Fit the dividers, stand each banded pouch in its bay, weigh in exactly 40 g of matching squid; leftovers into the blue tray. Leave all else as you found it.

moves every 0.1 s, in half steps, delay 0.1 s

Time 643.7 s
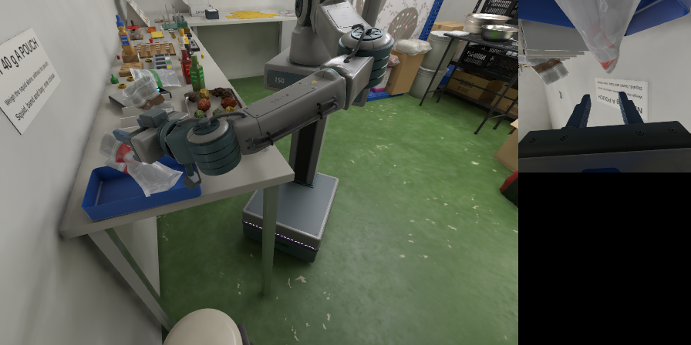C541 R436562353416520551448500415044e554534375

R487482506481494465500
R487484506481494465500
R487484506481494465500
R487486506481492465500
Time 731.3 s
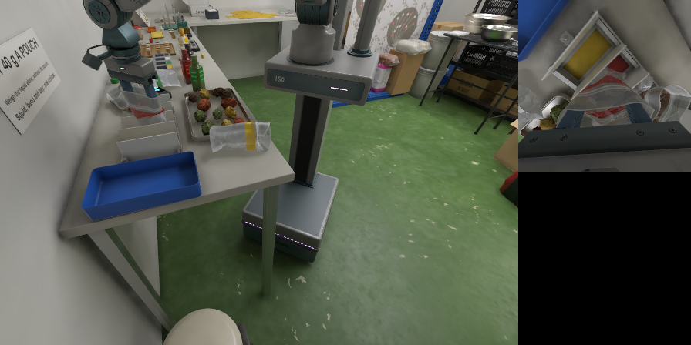C541 R422575403496599510406493534063e504481393

R495504502495468496500
R496500500497460497500
R497498501496458499500
R497500501496458499500
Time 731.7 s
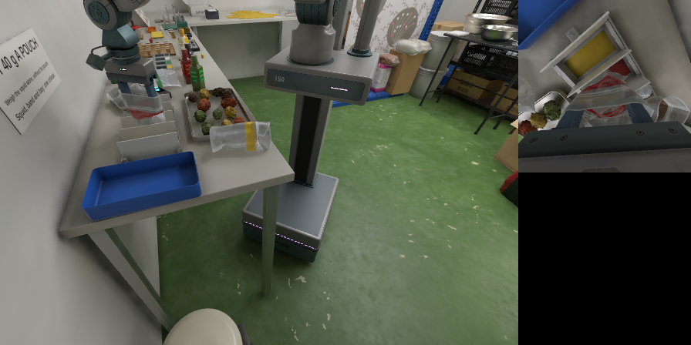C541 R421576403498600505401497517062e501479396

R497500501497458497500e489490513
R495500502497460497500
R495500502495460496500
R495498502495460496500
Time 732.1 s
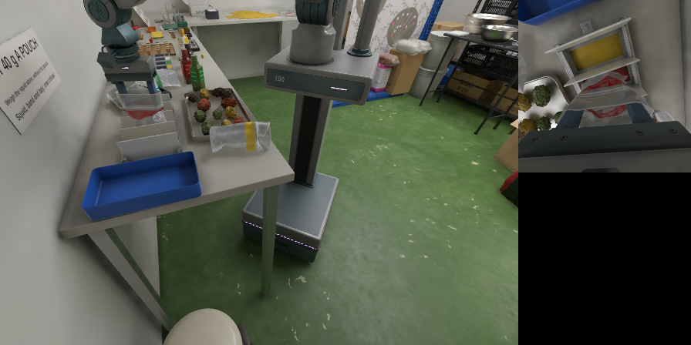C541 R421576403498600503401499487063e499476399

R497498503497462497500
R497500501498474499500
hold
hold
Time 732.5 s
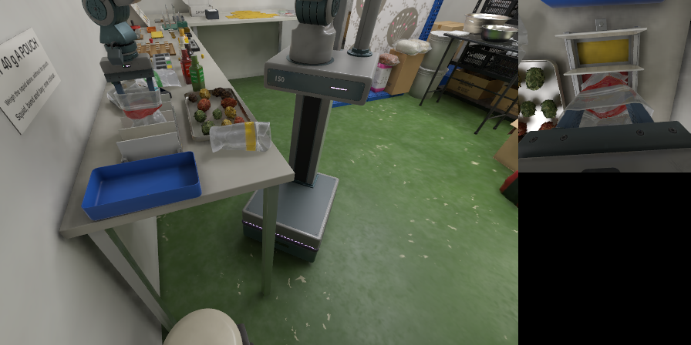C541 R420576404500600500407500464063e497474403

hold
hold
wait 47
R500492500500504500500
R500482500500508500500
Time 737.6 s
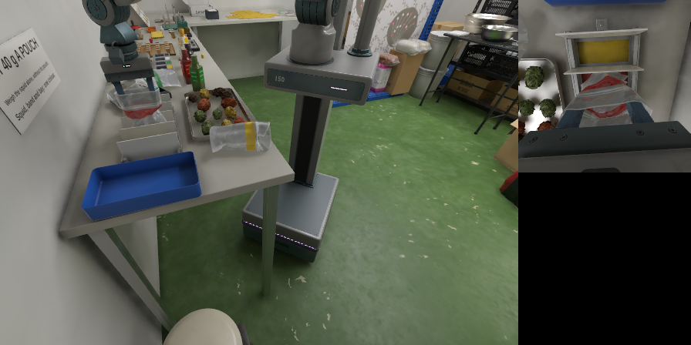C541 R420576404500600500407500463063e496474403

R501476498500510500500
R500476500500510500500
R500476500500510500500
R500476500500508500500
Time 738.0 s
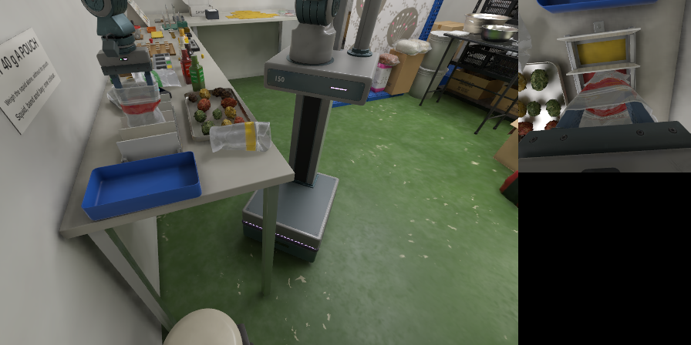C541 R420571404500600500405500469063e498472403

R500486500500506500500
R500494500
hold
hold
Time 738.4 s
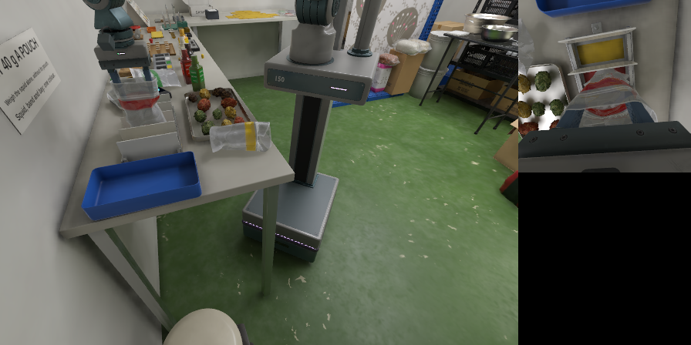C541 R420569403500600500404500473063e499471403

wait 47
R498510499500498500500
R497516497500496500490
R499514497500496500490
R500504500500498500490
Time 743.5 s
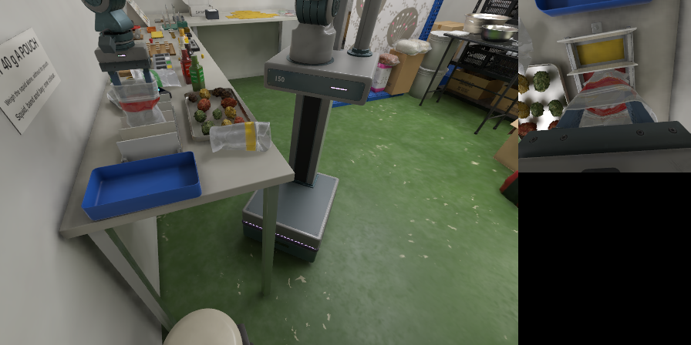C541 R420570403500600500404500471060e498472403

R501500503500500500490
R500500500500500500490
R500500500500500500490
R500500500500500500490
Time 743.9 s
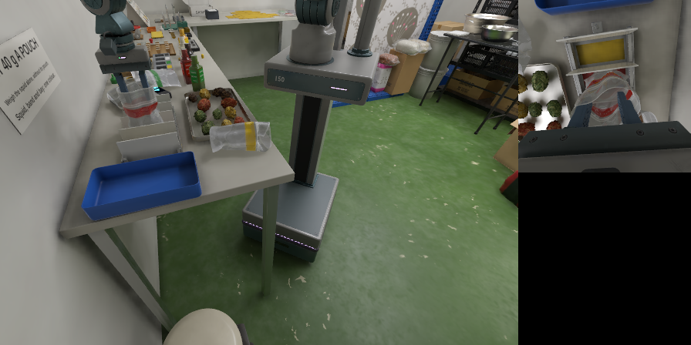C541 R420571403500600500404500471040e498472403

R500500500500500500490
R500500500500500500484
hold
hold
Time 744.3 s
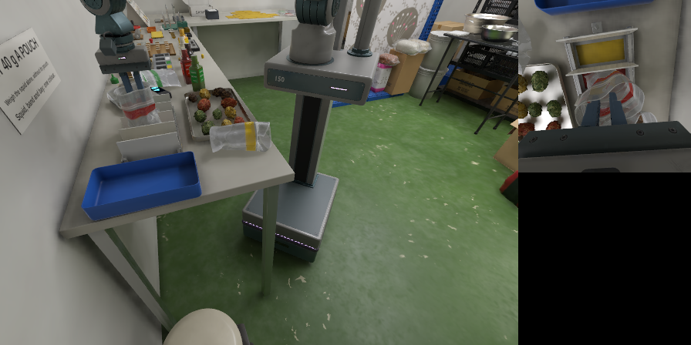C541 R420571403500600500404500470014e498472403

hold
hold
R500474500
R500446500e516480504
R500428500
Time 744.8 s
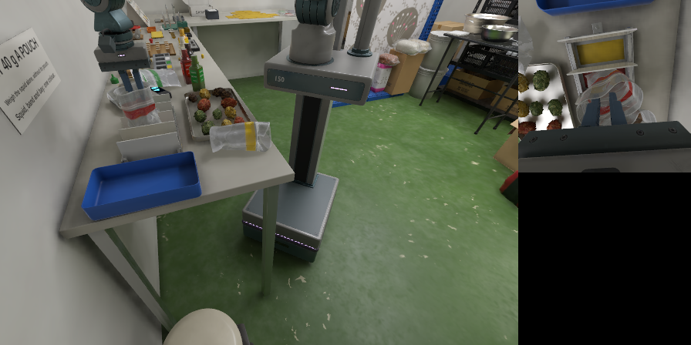C541 R420568403500600500404500470014e498471403

R500426500
R497428508
R492434521500498500500
R486458544500496500500
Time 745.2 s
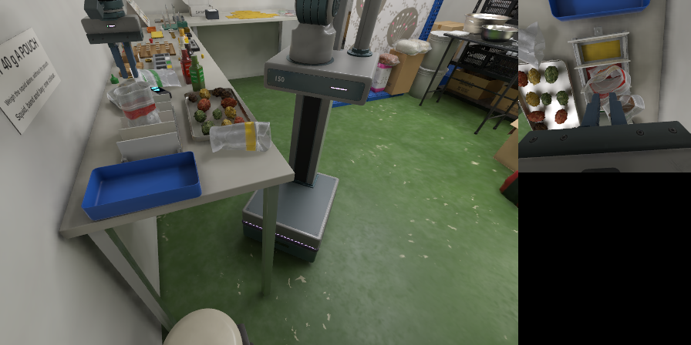C541 R420553404500600500405500470014e502465406

R480482561500494500495
R479498567501494498500
R481498557500494500500
R489498534
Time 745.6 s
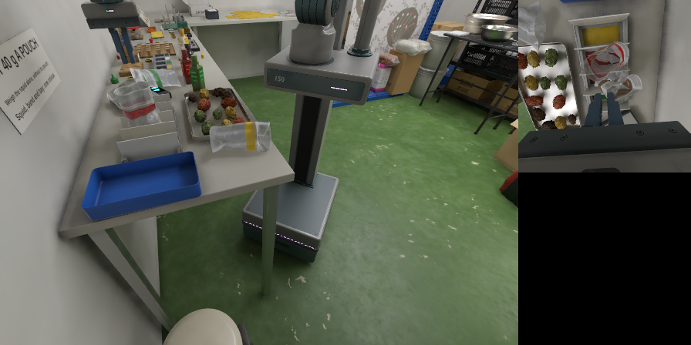C541 R416549416500600500406500467008e499462411

hold
hold
R501500498
hold
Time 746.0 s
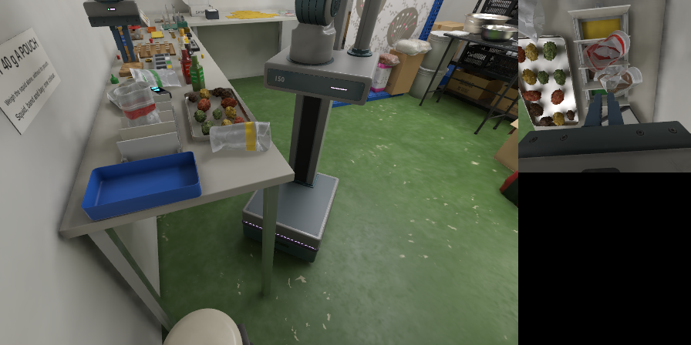C541 R415549418500600500406499466008e498461413

hold
R483518494505506491500
R466536489509512482500
R451552484511516476500
R452552486511516476500
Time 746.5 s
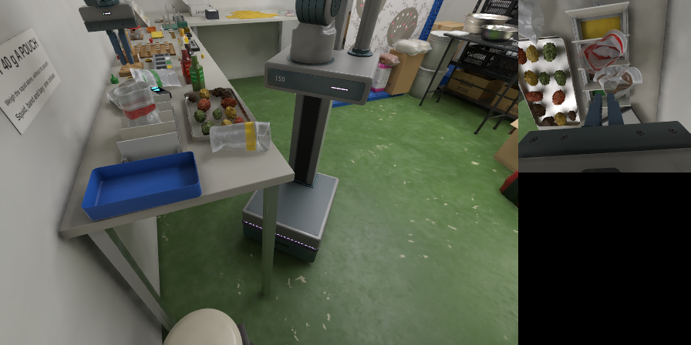C541 R412552417505600503405506469008e492468412

R466550489509512482500
R477552494505510487500
R492552497503506492500
R504552501
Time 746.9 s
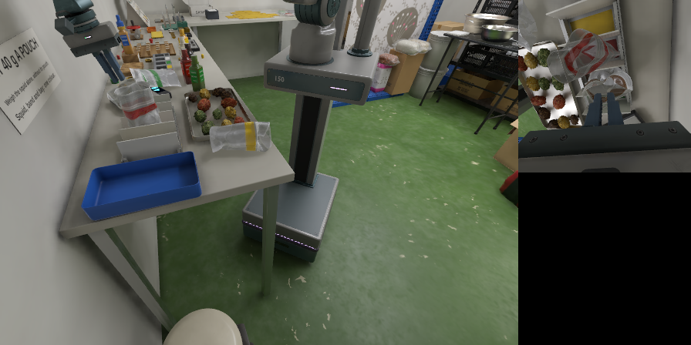C541 R404561415518598508404520478008e478485413

R513550500e504518484
R512550502e504518484
R511548504e502516488
R509546503498500499540e501518492
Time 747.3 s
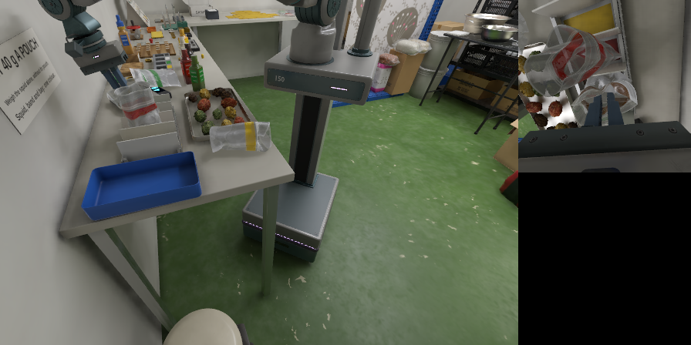C541 R405573415521597508405522480008e477490412

R508528503500500500540e500510496
R502510501500500500540e501504498
R499500502499500502516e500498500
hold
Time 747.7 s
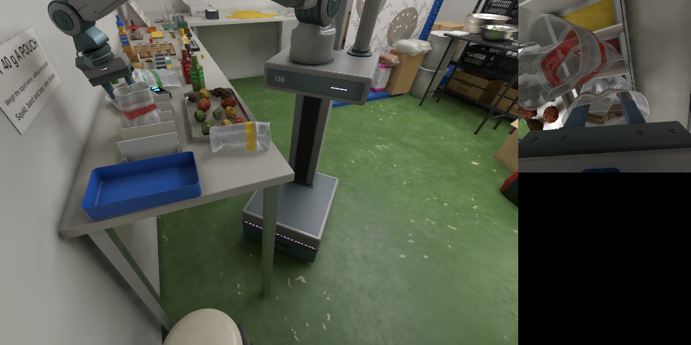C541 R407580416521597508405523480048e477492411

hold
hold
hold
hold
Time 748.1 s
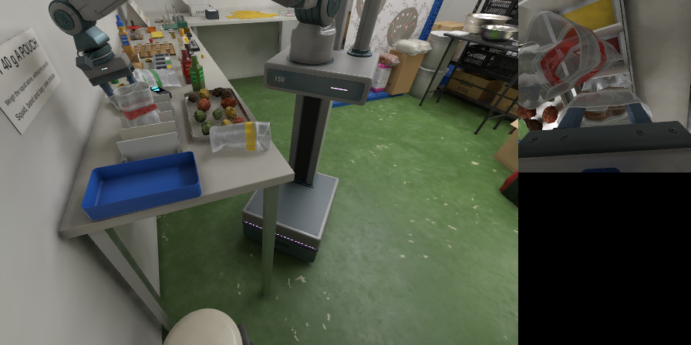C541 R407580416521598508404522480059e477492411

hold
R501500498
hold
hold
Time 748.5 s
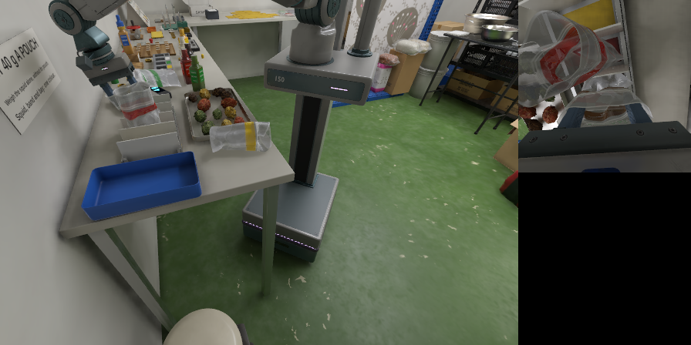C541 R407580416521598508404522480059e477492410

hold
hold
hold
hold
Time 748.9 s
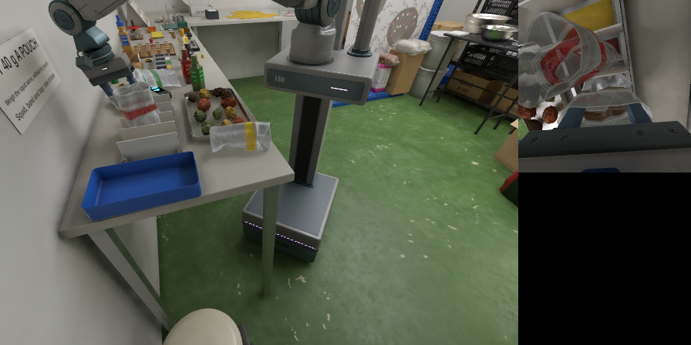C541 R407580416521598508404522480059e477492410

hold
hold
hold
hold
hold
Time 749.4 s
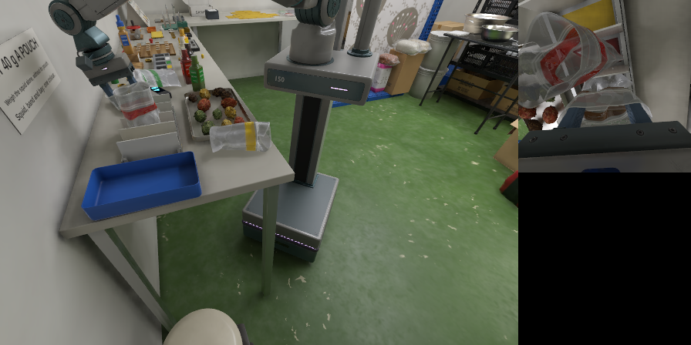C541 R407580416521598508404522480059e477492410

hold
hold
hold
hold
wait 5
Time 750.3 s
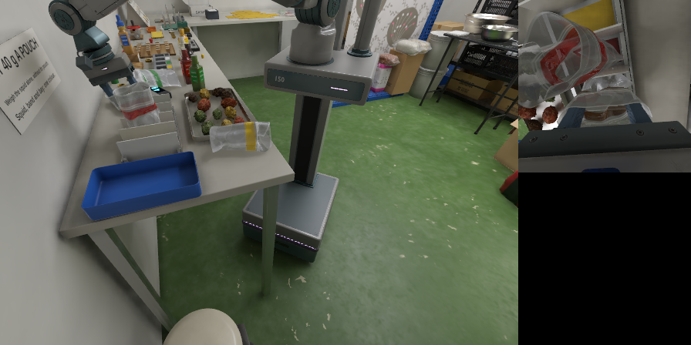C541 R407580416521598508404522480059e477492410

hold
R499498502500500500507
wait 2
R504492501499498504500
R508482503495498509500
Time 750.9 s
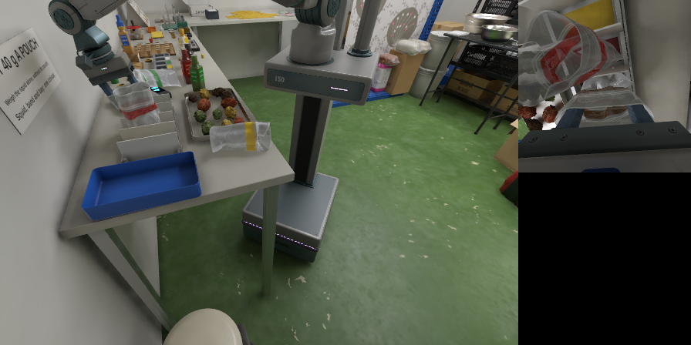C541 R407579416521598508404522480063e477492411

R516476504493496512500
R521478508494494515500
R523484508494494515500
R524488511494496515500
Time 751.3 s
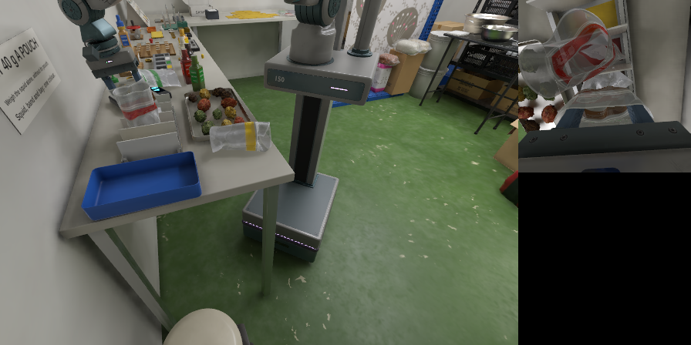C541 R409576417514599505404515478063e483484409

R526490512494496515500
R526492512494494515500
R518494509497496509500
R509496505499498504500
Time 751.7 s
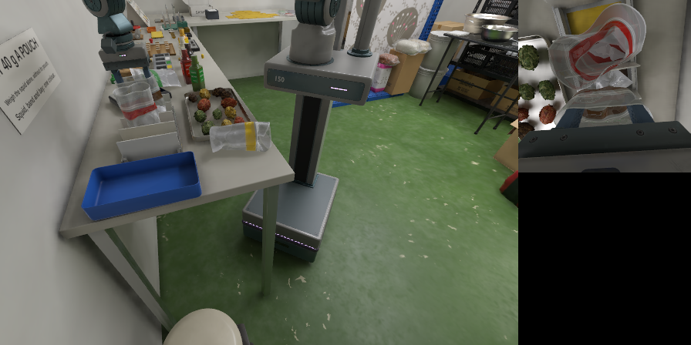C541 R414574419502600501404502473063e490474408

hold
hold
hold
hold
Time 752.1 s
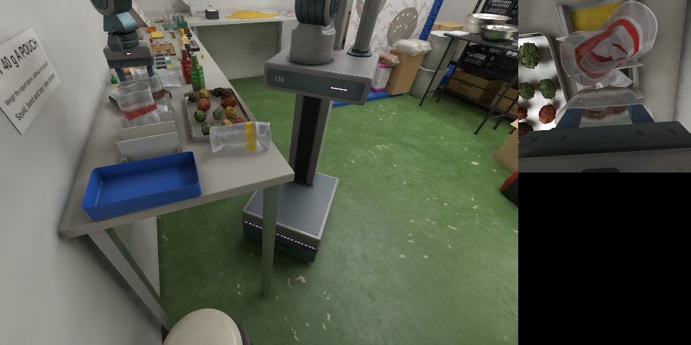C541 R415573420500600501404500472063e492472408

hold
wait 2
R500504500498488499500
R500506500498476499500
R501508503500468500500
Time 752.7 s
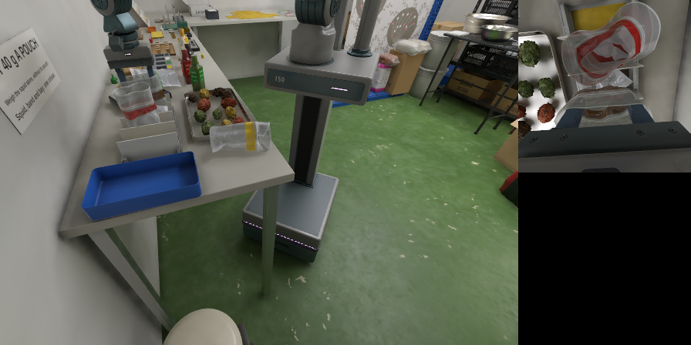C541 R415574420500600500406500467063e491472409

R501508503500470500500
R502510501500480500500
R502512501
R501514498
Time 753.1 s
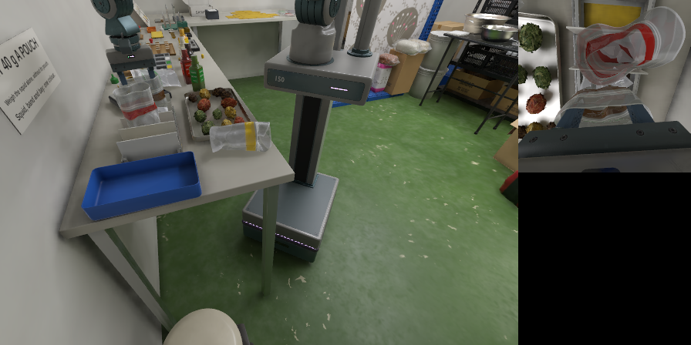C541 R416575420500600500413500451063e490471410

R500514500
R500510500
hold
hold
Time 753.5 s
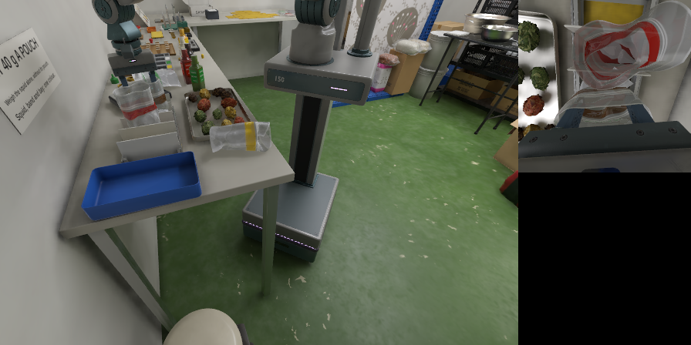C541 R416578420500600500413500451063e489473410

R501500498500500500490
R500500500500500500490
R500500500500500500490
R500498500500500500490
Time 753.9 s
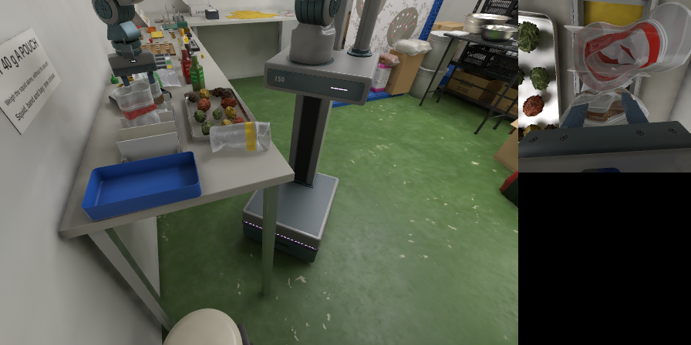C541 R416578420500600500413500451053e489473410

R499498502500500500490
R499500502500500500471
hold
hold
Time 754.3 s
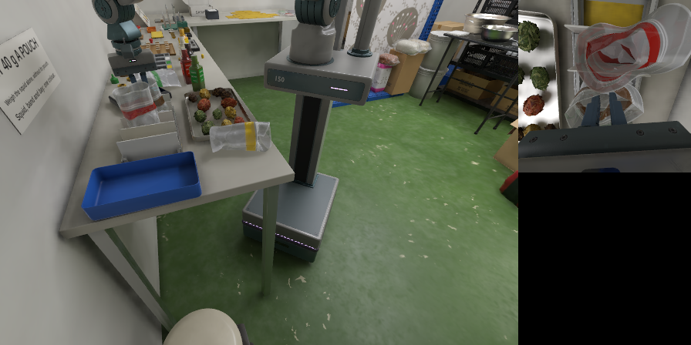C541 R416578420500600500413500451014e489473410

hold
hold
hold
R500472500
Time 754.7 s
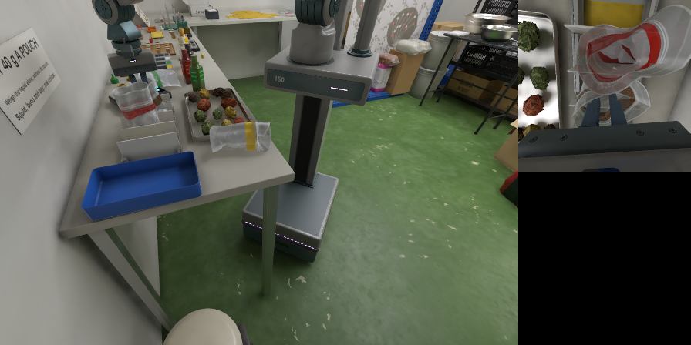C541 R416578420500600500413500452014e489473410

R500446500
R500426500
R502426501e526468505
R502424501e526468505
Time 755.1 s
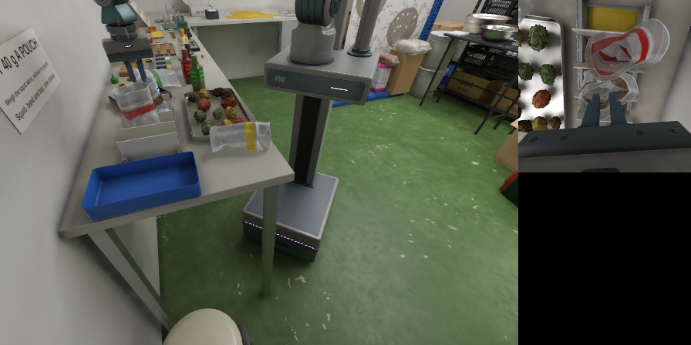C541 R416567420500600500413500451014e492468411

R500424506
R492426521500504500500
R486434538500508500500
R483444545500510500500
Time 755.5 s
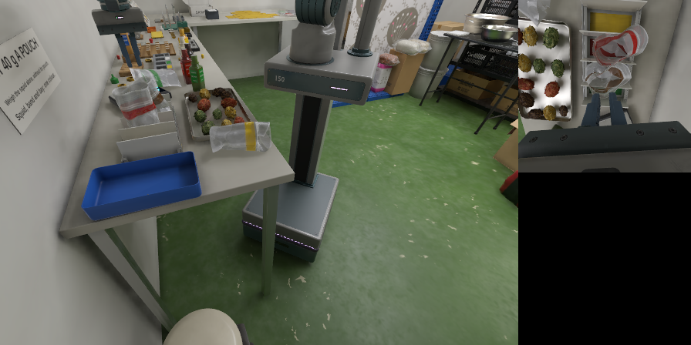C541 R415554422500600500412500452014e496462414

R485458541500510500500
R490474526
hold
hold
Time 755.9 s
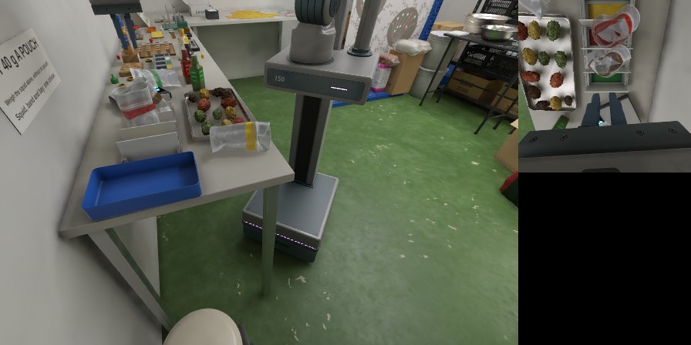C541 R412544430500600500409500458014e495459418

hold
hold
hold
hold
R483510528503496499522
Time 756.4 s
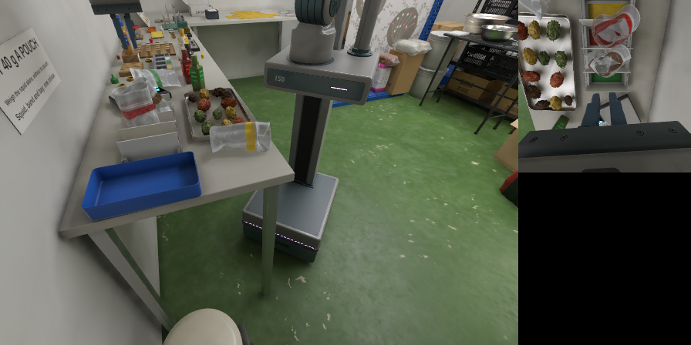C541 R412545430500600500409500458014e495459418

R464520557505492498500
R447528585506488496500
R441530596507486494500
R441530602507486494500
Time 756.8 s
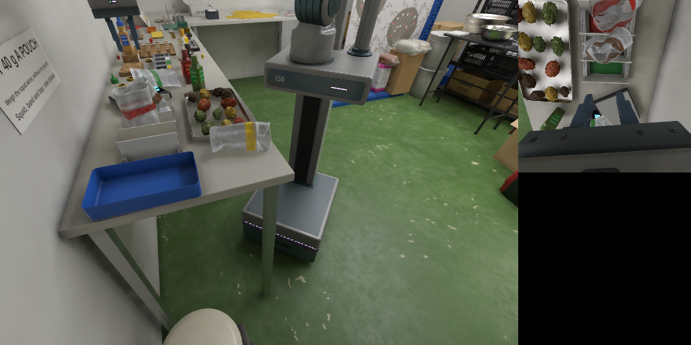C541 R408547437501600502411502454036e488463422

R439532601507486494500e427556548
R439532601507484494500
R441532597508484496500
R450526584507488498500
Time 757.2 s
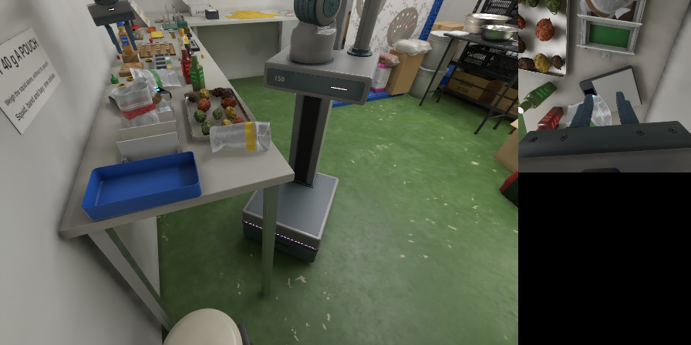C541 R394554460506600508417509445036e472474432

R461520566505490498500
R478510537
R491504514
hold
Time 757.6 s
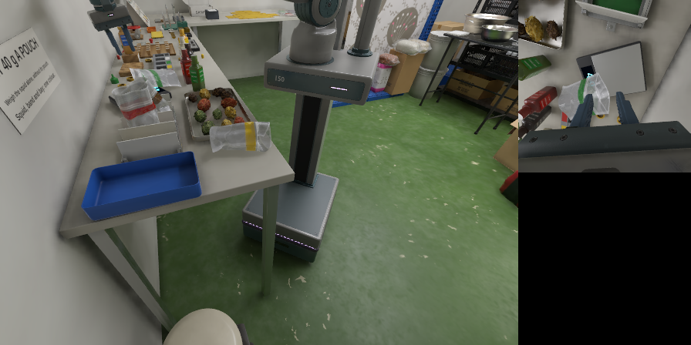C541 R386559474507599512422513439036e464482442

hold
R503506503505486493472
R506512507507472486500
R509518505509466482500
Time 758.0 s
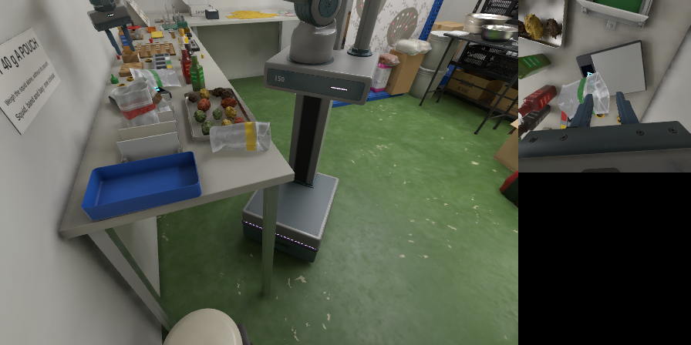C541 R386559474508599513424514437036e463483442

R507516509509466482500
R507516509509464482500
R506514507509464482500
R507516505509464482500
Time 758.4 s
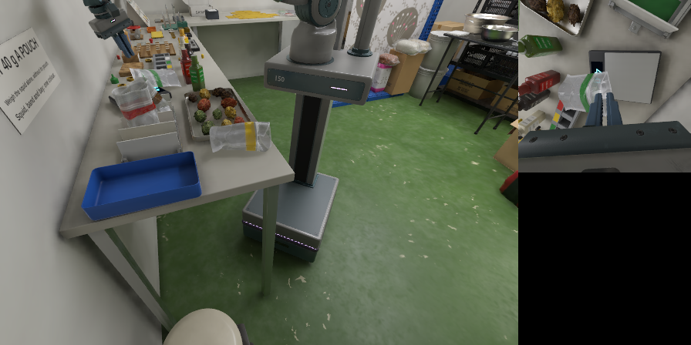C541 R387562476516596522444527421006e461488442

R506516507509464482500
R505514508509464482500
R505514508509466482500
R504514506509466482500
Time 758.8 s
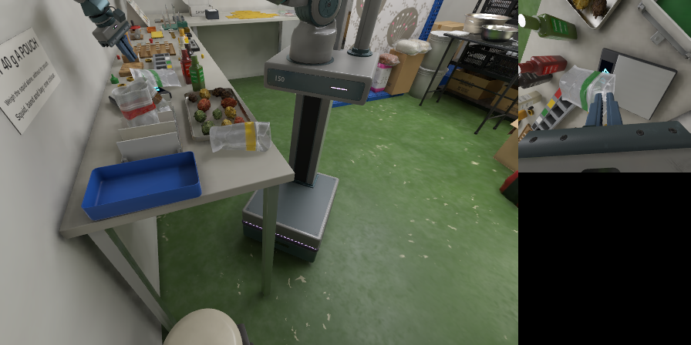C541 R388566477521592533470538412006e460492441

R502514507509464482500
R500514506509464482500
R499514508509464482500
R499518508509464482500
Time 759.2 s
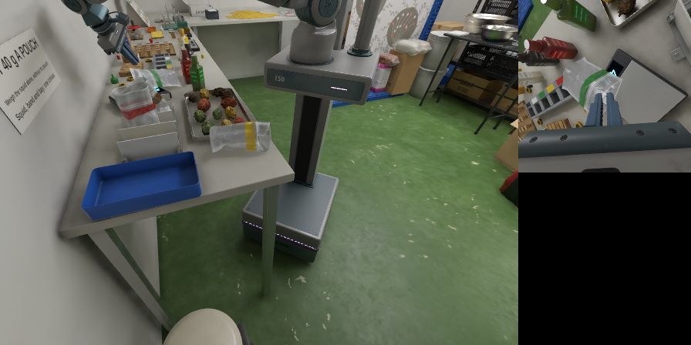C541 R389568478523587544498545411006e459496439

R497520508509466482500e500528483
R495520507509466482500
R493520506509464482500
R491518507509464482500
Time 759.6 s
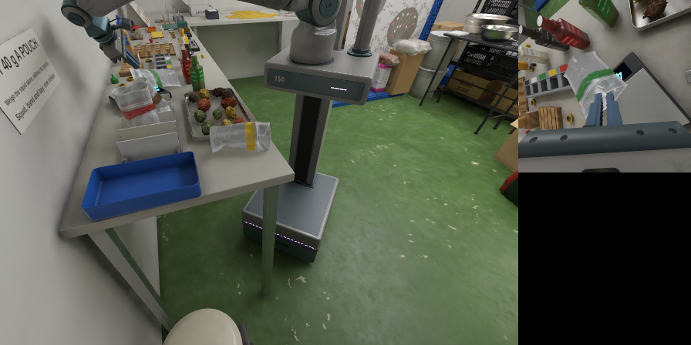C541 R388572480522581554526549417006e459501436

R489520507509464482500
R487522506509464482500
R487520506509464482500
R489520507509466482500
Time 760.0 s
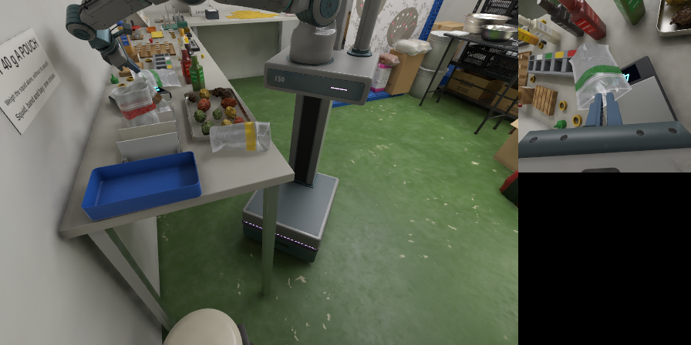C541 R386576481517575564552549430006e459505434

R489520507508468484500
R492514504506478489500
hold
R499500502
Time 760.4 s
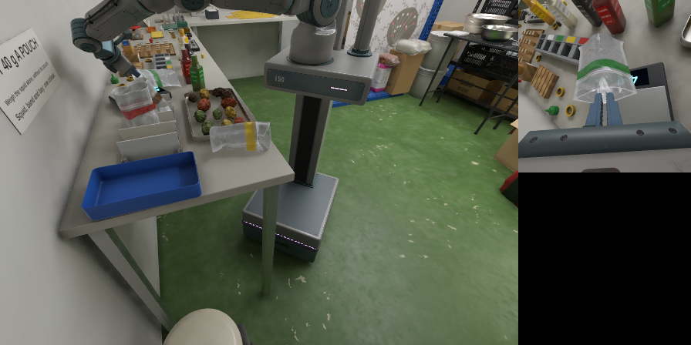C541 R384580483510570571571545446006e460508432

hold
hold
hold
R502510511503502497500
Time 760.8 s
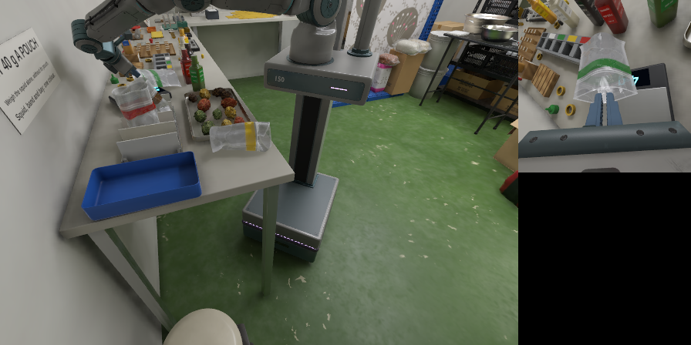C541 R384580483510569571571545446006e460508432

R502524522507506494500
R503532531509506493500
R505530532509506493500
R510524531508506495500
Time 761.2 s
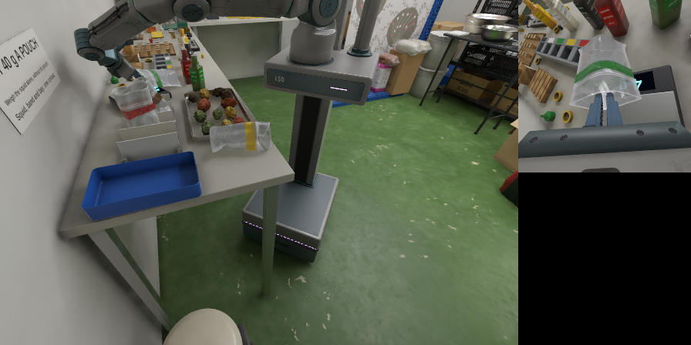C541 R384584487514566574571545446006e458514435

R511524534508504495500
R511522534506504496500
R510520529506504496538
R511508521
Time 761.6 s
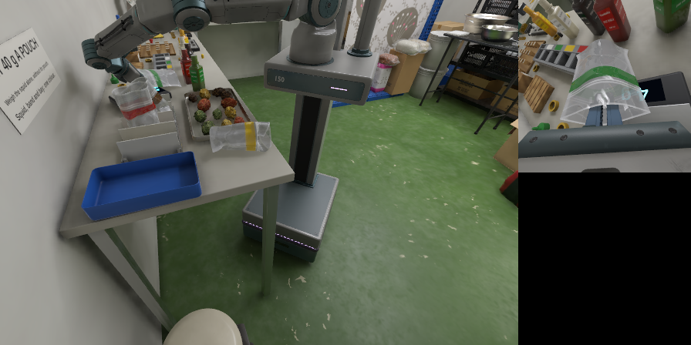C541 R386589494520561577571545446006e456521439

R512494509503500499539
R518478502
R524474505500500500512
R527470508
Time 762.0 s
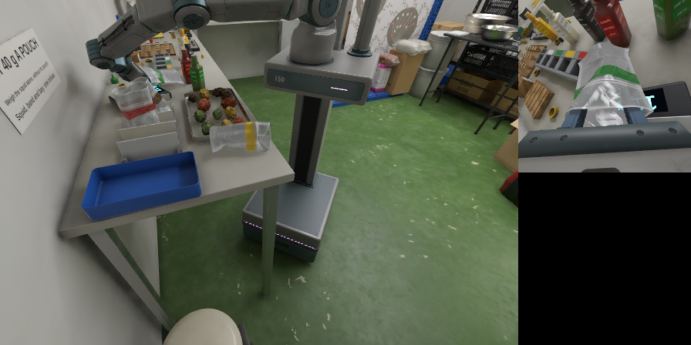C541 R390588496521560578571545446063e456519437

R527468508
R527468508
R527472508
R517482506
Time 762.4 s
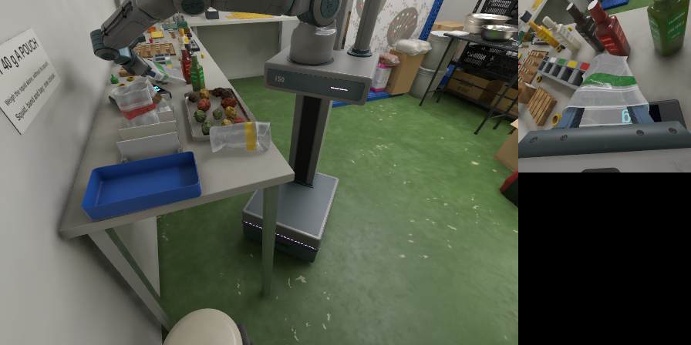C541 R395582498521560577571545446063e459510432

R506492502
hold
hold
hold
hold
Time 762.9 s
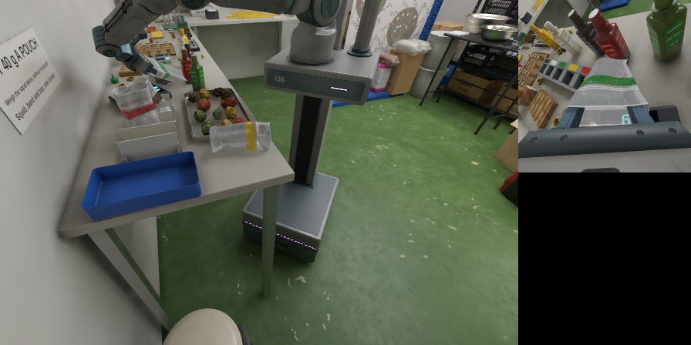C541 R396580498521560577571545446063e460507431

R500500500500500500504
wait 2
R501500498
R501496496499502502500
R504476484498510506500
R505456474496520511500e506478496
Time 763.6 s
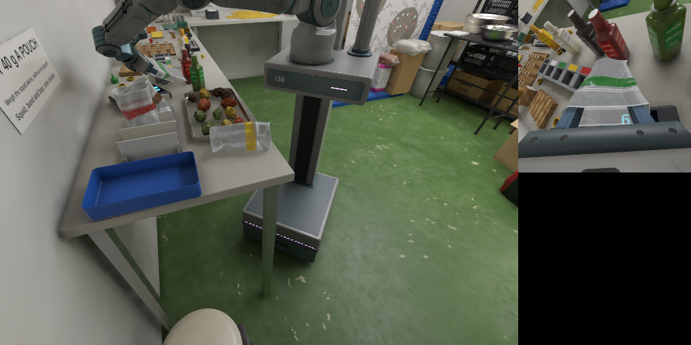C541 R397580498521560577571545446064e460507431

R506444466494524515500
R507446464494528515500
R507454464494530517500
R507462470493532519500
